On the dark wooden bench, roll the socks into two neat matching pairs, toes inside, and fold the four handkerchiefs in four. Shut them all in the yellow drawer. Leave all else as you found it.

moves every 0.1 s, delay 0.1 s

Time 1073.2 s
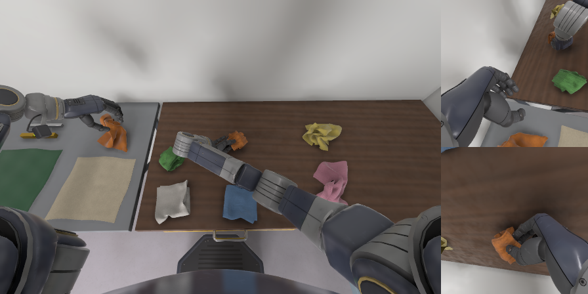C558 R513654354580512559491599493002t520542623i520561626m504557625r488551622l473553610e536615288 L411617348519597515424524440036t515479624i521428625m504428625r488428622l472426609e378581251 E500557

R497501496497500503500
R497501496497500504500
R497500496498500504500
R497500496498500503500
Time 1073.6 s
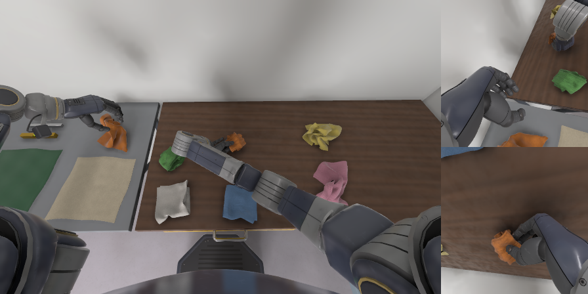C558 R511655352579518558485598489002t520542623i520561626m504557625r488551622l473553610e536615287 L411617348519597515424524440036t515479624i521428625m504428625r488428622l472426609e378581251 E500557

R497500496497500503500
R496500496497500504500
R497500496498500504500
R497501496498500503500
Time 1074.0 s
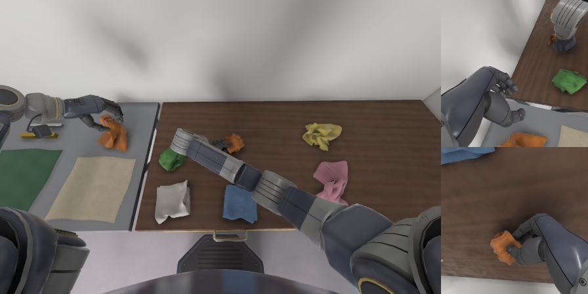C558 R509656351578525558480597485002t520542623i520561626m504557625r488551622l473553610e536615287 L411617348519597515424524440036t515479624i521428625m504428625r488428622l472426609e378581251 E500557

R497501496498500503500
R497500496498500504500
R497500496497500504500
R497500496497500503500
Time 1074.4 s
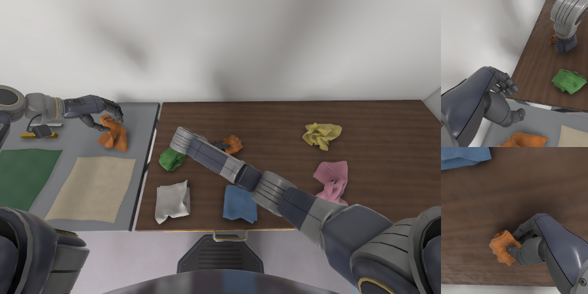C558 R508656350576531556475595481002t520542623i520561626m504557626r488551622l473553610e536615287 L411617348519597515424524440036t515479624i521428625m504428625r488428622l472426609e378581251 E500557

R496500496498500503500
R497500496498500504500
R497500496497500504500
R497500496497500503500
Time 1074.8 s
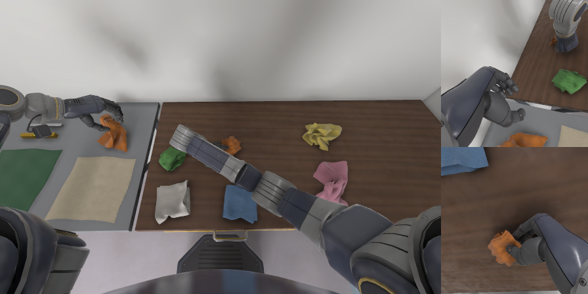C558 R506657348574538555470593477002t520543623i520561627m504557626r488551622l473553610e536615286 L411617348519597515424524440036t515479624i521428625m504428625r488428622l472426609e378581251 E500557

R497500496498500503500
R497500496498500503500
R498500496498500503500
R498500497499500503500
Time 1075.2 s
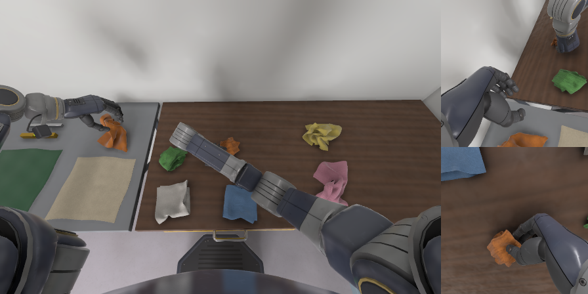C558 R504657347573543554466590474002t520543623i520561627m504557626r488551622l473553610e536615286 L411617348519597515424524440036t515479624i521428625m504428625r488428622l472426609e378581251 E500557

R499500497499500503500
R499499498
hold
hold
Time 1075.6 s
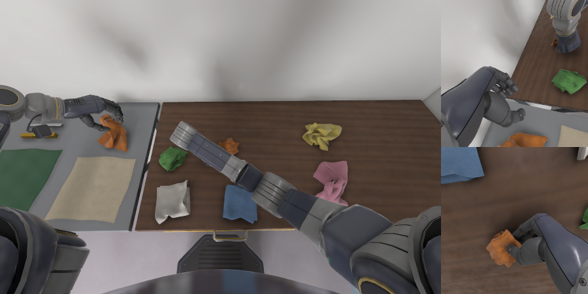C557 R503658346572545553464589473002t520543623i520561627m504557626r488551622l473553610e536616286 L411617348519597515424524440036t515479624i521428625m504428625r488428622l472426609e378581251 E500557

R501500499
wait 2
R501499499499500500500
Rt499524488i500480492m501493496r500503500l499503500
R500498499499500501500t497503498i501493497m501501499r500508500l499508500
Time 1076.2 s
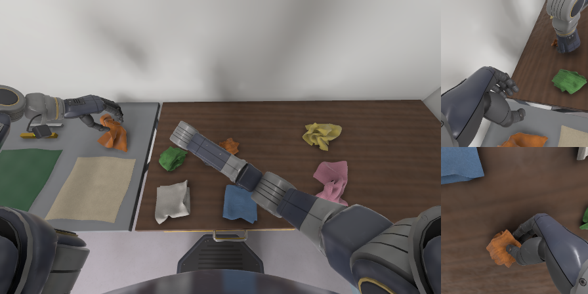C557 R503658346572545553464589473002t520543623i520562627m504558626r488552622l472554610e536615286 L411617348519597515424524440036t515479624i521428625m504428625r488428622l472426609e378581251 E500557

R500497498499501502500t496487501i501503498m500507499r500510500l501509500
Rt495485502i501504499m500507500r500508499l500507500
R501497499499500501500t496486501m500506500r500508500l501507500
R501497499499500502500t498493500i500502500m500502500l500506500
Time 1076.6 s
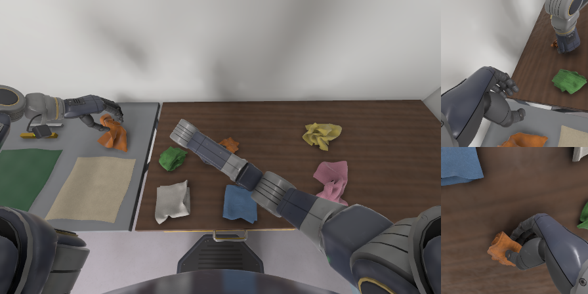C558 R503657346571548552462588471022t515528624i521565625m504566625r488563621l472564610e536615286 L411617348519597515424524440036t515479624i521428625m504428625r488428622l472426609e378581251 E500557

R500497499t500499500
R500498498499500501500t500502500m500499500
hold
hold
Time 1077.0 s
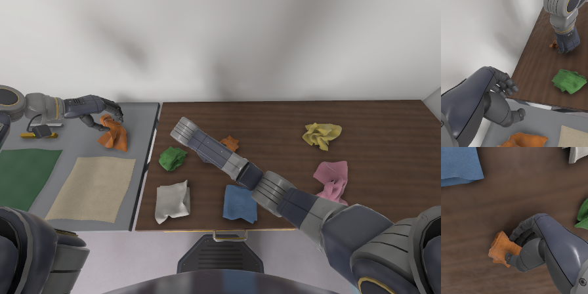C558 R502656346570550551460587470023t515528624i521566625m504565625r488566622l472568610e536615286 L411617348519597515424524440036t515479624i521428625m504428625r488428622l472426609e378581251 E500557

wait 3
R500499498499500501500
R498499497499500502500
R497498497499500502500
R497498496499500502500
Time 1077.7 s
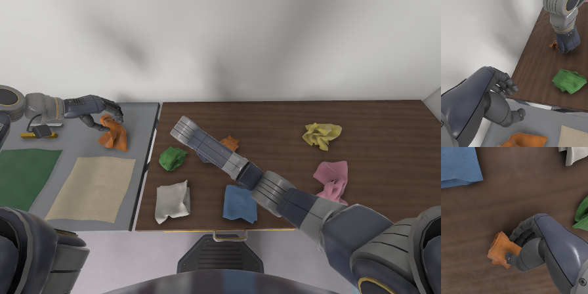C558 R501656345569552550458586469022t515528624i521566625m504565625r488566622l472568610e536615286 L411617348519597515424524440036t515479624i521428625m504428625r488428622l472426609e378581251 E500557

R497498496499500502500
R497498496498501503500
R497497496498501503500
R498496497498500503500
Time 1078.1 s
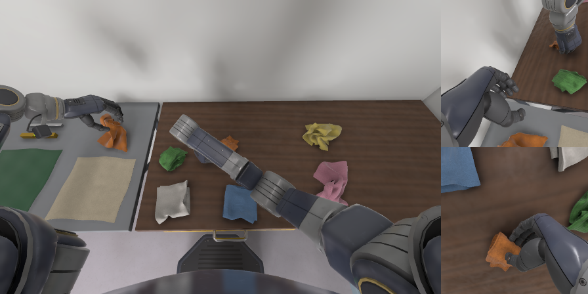C557 R499655344567556549455583467022t515528624i521566625m504565625r488566622l472568610e535615286 L411617348519597515424524440036t515479624i521428625m504428625r488428622l472426609e378581251 E500557

R498494497497500505500
R499492498496500507500
R500489498494500508500
R500486498493500509500
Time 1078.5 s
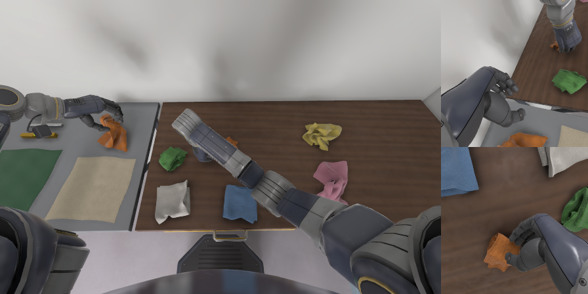C557 R498652343562565545447576462022t515528624i521566625m504565625r488566622l472568610e536615287 L411617348519597515424524440036t515479624i521428625m504428625r488428622l472426609e378581251 E500557

R500484499492500511500
R501484500492501511500
R503485500493503511500
R504487500494505512500
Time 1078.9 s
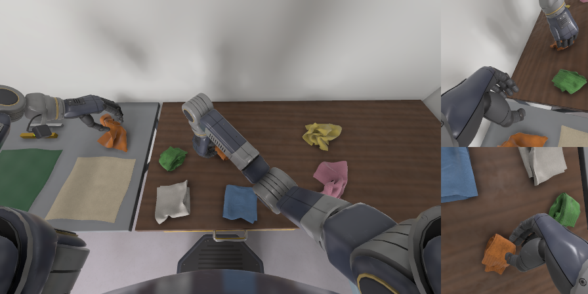C558 R498646342550579535435561455022t515528624i521566625m504565625r488566622l472568610e537614289 L411617348519597515424524440036t515479624i521428625m504428625r488428622l472426609e378581251 E500557

R505488501494507512500
R505488501494507512500
R507488501495507512500
R508489501495507512500
